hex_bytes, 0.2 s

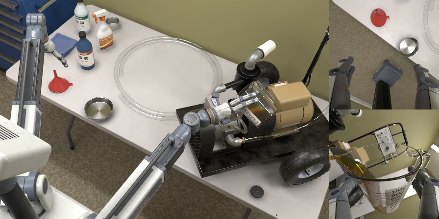R 369 1080 892, 93 -10 34, 3 -94 -34, 112, tips 0 -69 145, 12 61 147, -12 59 147. L -485 1198 1190, 0 100 0, 100 0 4, 126, tips 0 75 145, 12 -74 147, -12 -74 147. Camera 1554, 3 79 62, 100 -4 0

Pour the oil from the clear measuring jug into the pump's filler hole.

8158078017F480A7BC3A1800800800800800800800800800800800800800800800000800800800800800800800800800
